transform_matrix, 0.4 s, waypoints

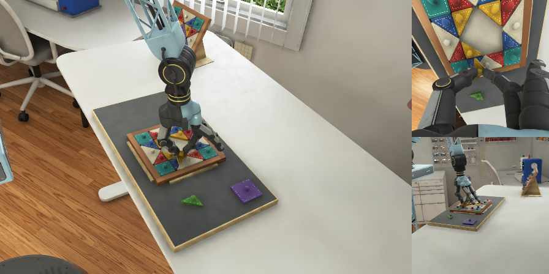R 604 -61 99, 7 -1 -100, 97 -23 7, 8, tips 0 -17 176, 30 111 168, 0 14 179, -30 111 167. Base. Camera 229 -751 822, 42 63 -65, 87 -49 8
matrix: 0.235 0.970 0.066 0.604 0.972 -0.234 -0.014 -0.061 0.002 0.068 -0.998 0.099; gripper: 0.008; thumb: 0.000 -0.017 0.176; index: 0.030 0.111 0.168; middle: 0.000 0.014 0.179; ring: -0.030 0.111 0.167
base: 0.000 0.000 0.000

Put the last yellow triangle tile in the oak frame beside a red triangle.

matrix: 0.507 0.859 0.065 0.636 0.862 -0.506 -0.033 -0.035 0.004 0.073 -0.997 0.098; gripper: 0.000; thumb: 0.000 -0.013 0.175; index: 0.030 0.116 0.164; middle: 0.000 0.007 0.177
